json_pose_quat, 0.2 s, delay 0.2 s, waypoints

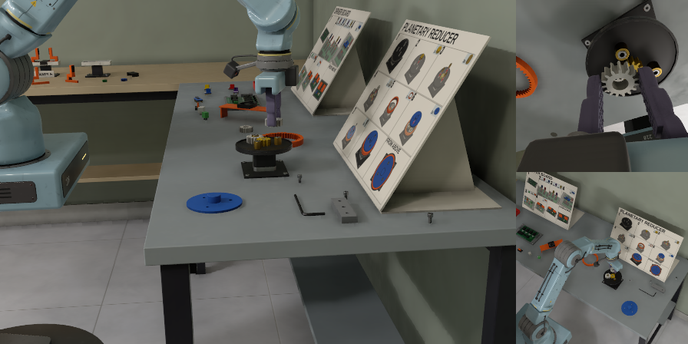R 599 -97 101, 0 0 -100, -31 -95 0, 32. Camera 469 -1267 349, 8 95 -29, 100 -9 -2
{"arm": {"position": [0.599, -0.097, 0.101], "rotation": [0.001, -0.988, 0.156, -0.002], "gripper": 0.032}}

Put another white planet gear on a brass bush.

{"arm": {"position": [0.605, -0.104, 0.100], "rotation": [-0.001, -0.987, 0.163, -0.005], "gripper": 0.000}}
